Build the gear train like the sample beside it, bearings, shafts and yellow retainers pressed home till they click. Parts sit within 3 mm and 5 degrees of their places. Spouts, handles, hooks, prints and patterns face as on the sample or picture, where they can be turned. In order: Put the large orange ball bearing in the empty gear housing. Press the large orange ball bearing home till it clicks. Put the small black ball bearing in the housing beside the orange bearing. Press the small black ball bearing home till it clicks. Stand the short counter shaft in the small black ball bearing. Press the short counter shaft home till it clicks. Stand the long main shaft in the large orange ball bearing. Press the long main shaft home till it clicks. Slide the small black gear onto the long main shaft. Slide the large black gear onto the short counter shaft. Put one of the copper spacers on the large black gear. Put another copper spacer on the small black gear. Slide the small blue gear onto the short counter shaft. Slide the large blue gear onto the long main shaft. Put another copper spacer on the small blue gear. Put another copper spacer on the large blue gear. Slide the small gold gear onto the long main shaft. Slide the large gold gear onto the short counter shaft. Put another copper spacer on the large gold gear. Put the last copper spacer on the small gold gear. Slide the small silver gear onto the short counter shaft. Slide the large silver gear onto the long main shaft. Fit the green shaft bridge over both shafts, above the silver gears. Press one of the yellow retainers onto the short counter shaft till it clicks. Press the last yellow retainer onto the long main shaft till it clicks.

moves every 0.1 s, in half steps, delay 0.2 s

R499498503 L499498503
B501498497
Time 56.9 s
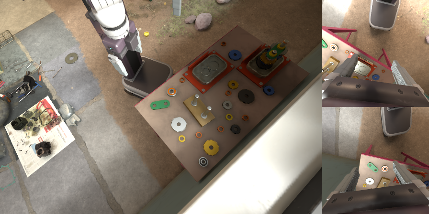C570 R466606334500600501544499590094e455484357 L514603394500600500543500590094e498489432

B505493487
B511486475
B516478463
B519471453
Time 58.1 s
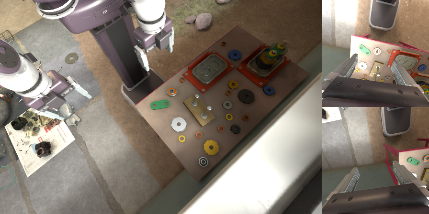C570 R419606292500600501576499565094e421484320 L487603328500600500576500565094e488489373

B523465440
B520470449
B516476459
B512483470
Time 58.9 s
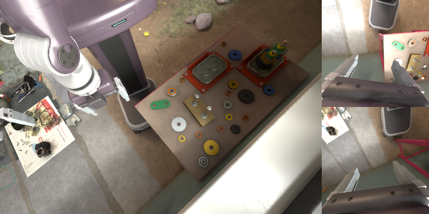C570 R379606276501600501591499542094e386484302 L454603292500600500591500542094e466489332

hold
hold
hold
hold
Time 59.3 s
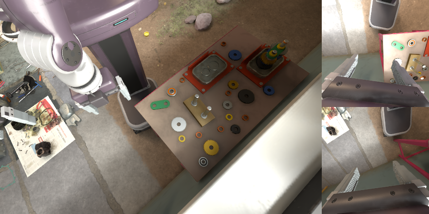C570 R380606277500600501591499542094e386484301 L455602293500600500591500542094e466489332

hold
L513498513500500500470
L528498525501500502500
L548496540504500502500
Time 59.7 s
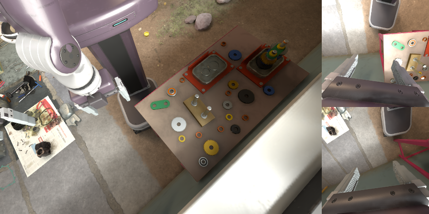C570 R380606276500600501591499542094e386484301 L455603292500600500591500542094e466489332

L567496554506500501500
L577496562506500501500
L580496567507500503500
L583496567507500503500
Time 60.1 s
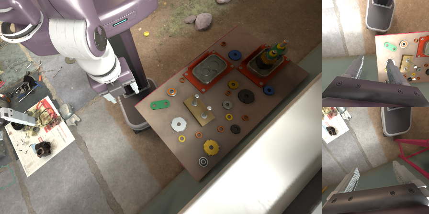C570 R380606276500600501591499542094e386484301 L467602301499600502591500542064e472486335

L583496567508500502500
L580496567507500500500
L579496565506500501500
L569496557506500501500
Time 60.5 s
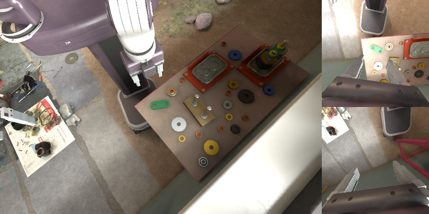C570 R380606276500600501591499542094e386484301 L485602316496600507591501542064e483482340

L556496549507500500500
L539498534
L523498521
L512498511502502499500
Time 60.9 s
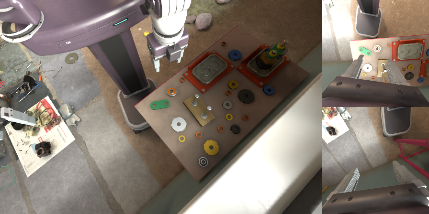C570 R380606277500600501591499542094e386484301 L499601327494599511591500542064e493480345

hold
hold
hold
hold
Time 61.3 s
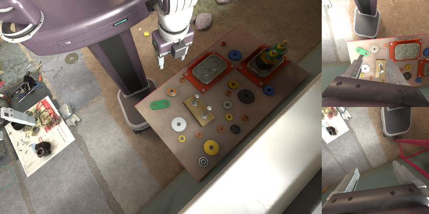C570 R380606276500600501591499542094e386484301 L501601328495599512591500542064e495480346

hold
L501498504
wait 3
R499502503 L501502502
R499510503e500510500 L501510502e502510499
R501520502e501522502 L499520503e500522500
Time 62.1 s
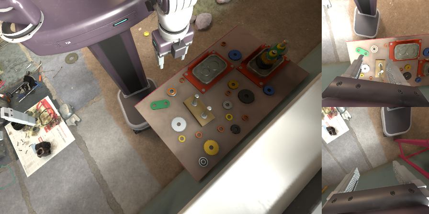C570 R380606276500600501591499542094e386484301 L501601329495599512591500542064e495480346

R501530502e501532502 L499530503e498532501
R499538503e499540498 L501540502e501540497
R499548503e497546492 L501550502e503546491
R501546502e498544494 L499546503e503544493
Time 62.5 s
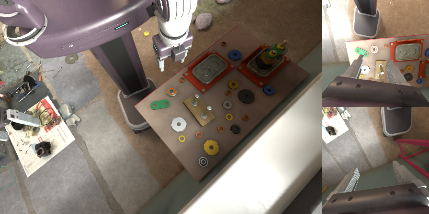C570 R380611276500600501591499542094e386489301 L501606329495599512591500542064e495484346

R501538502e500540500 L499538503e500538500
R499536503e500538500 L501536502e501538502
R499534503e500538500 L499536503e499538503
R499536503e501538502 L499536503e500538500
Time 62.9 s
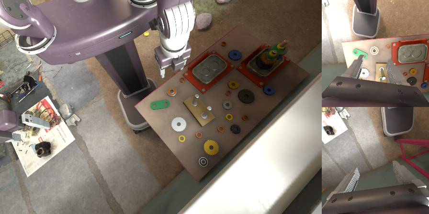C570 R380621276500600501591499542094e385499300 L501616328495599512591500542064e496494344

R501536502e501538502 L501536502e500536500
R501538502e500538500 L501538502e500538500
R499536503e500538500 L499536503e499538503
R499536503e500538500 L499538503e500538500
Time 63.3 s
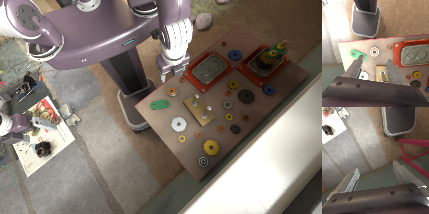C570 R380630276500600501591499542094e385507300 L501624329495599512591500542064e496503344

R501534502e501536502 L499536503e501536502
R501534502e501536502 L501534502e499536503
R499536503e500538500 L501538502e500538500
R499536503e500538500 L499536503e500538500
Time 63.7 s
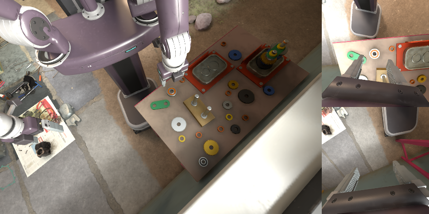C570 R380638276500600501591499542094e385516300 L501633329495599512591500542064e496511344

R501534502e501536502 L499534503e499536503
R501536502e500538500 L501536502e501538502
R499534503e501538502 L501536502e499538503
R499528503e501532509 L499528503e498532508
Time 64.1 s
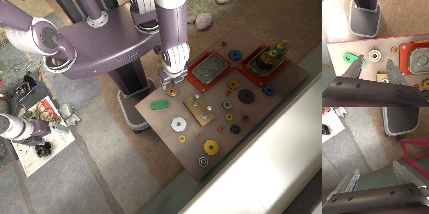C570 R380646276500600501591499542094e385524300 L501641329495599512591500542064e496520345

R501518502e501522509 L499518503e497522509
hold
hold
hold
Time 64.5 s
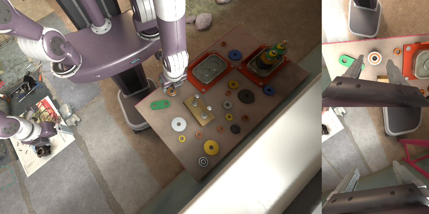C570 R380653276500600501591499542094e386531301 L501648329495599512591500542064e495527346

hold
hold
L501508502
L501518502
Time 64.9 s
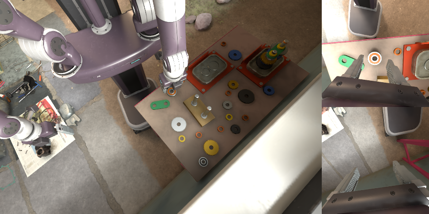C570 R380653276500600501591499542094e386531301 L501648329495599512591500542064e495527346

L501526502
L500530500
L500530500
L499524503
